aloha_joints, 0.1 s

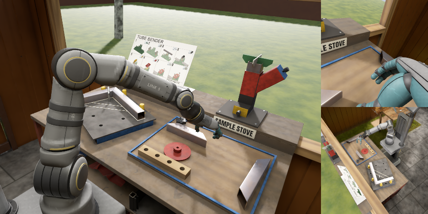R joints -30 15 -55 111 5 20 57, 521 -175 133, 40 23 -89, 34 -94 -9, 50, tips 13 8 104, 17 71 105, 4 71 105. Torso joints 459. Base. Camera -133 -422 604, 72 50 -48, 59 -81 4
[-0.518, 0.263, -0.953, 1.945, 0.081, 0.354, 0.993, 0.63, 0.013, 0.008, 0.104, 0.017, 0.071, 0.105, 0.004, 0.071, 0.105, 0.459, 0.000, 0.000, 0.000]

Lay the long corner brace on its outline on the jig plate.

[-0.285, 0.337, -0.869, 1.853, 0.207, 0.391, 0.897, 0.63, 0.013, 0.007, 0.104, 0.017, 0.071, 0.105, 0.004, 0.071, 0.105, 0.459, 0.000, 0.000, 0.000]
